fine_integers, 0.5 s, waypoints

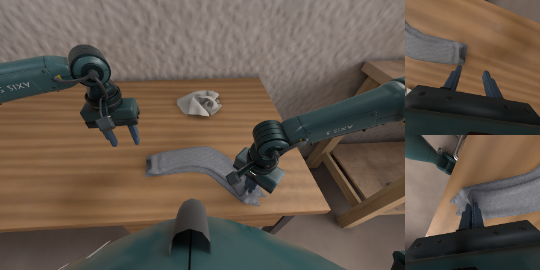R 340 -152 820, 1 0 -100, 72 69 0, 4. L 437 190 932, -1 0 -100, -7 100 0, 49. Base. Head -3 47. Camera 109 -4 1293, 68 -3 -73, -5 -100 0
33984,-15240,82024,12280,28817,9,355,43681,18980,93231,1172,-31310,14,4852,0,0,0,-499,8187

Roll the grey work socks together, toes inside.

34288,-14812,85047,12284,28826,-8,574,43677,18989,93244,1172,-31312,16,4852,-4,0,2,-492,8185
